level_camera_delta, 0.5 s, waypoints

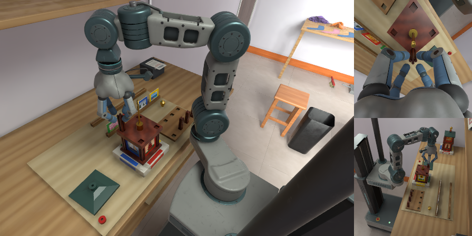R -154 421 451, 0 100 0, -54 0 -84, 30, tips 0 -24 158, 25 0 157, 0 25 157, -25 0 158. Base. Camera 655, 5 68 73, 100 -8 0

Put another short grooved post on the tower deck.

R500461526500500500501t500500500i501500500m500501500 B500500500
